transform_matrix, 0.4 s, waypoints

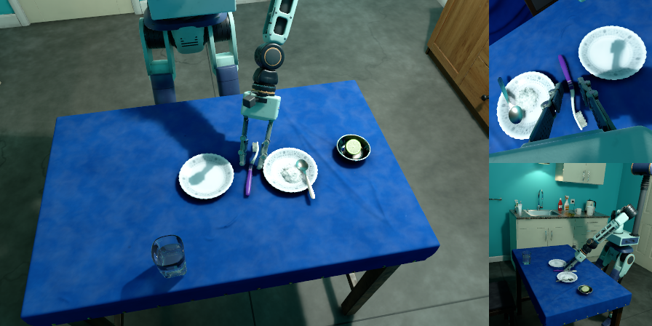R 580 130 790, 57 -26 -78, -40 -92 1, 37. Camera 1176 15 1609, -58 9 -81, 17 99 -1
matrix: 0.718 -0.400 0.569 0.580 -0.306 -0.916 -0.259 0.130 0.625 0.012 -0.780 0.790; gripper: 0.037

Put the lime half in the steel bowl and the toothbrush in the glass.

matrix: 0.712 -0.404 0.574 0.580 -0.305 -0.915 -0.264 0.129 0.632 0.013 -0.775 0.786
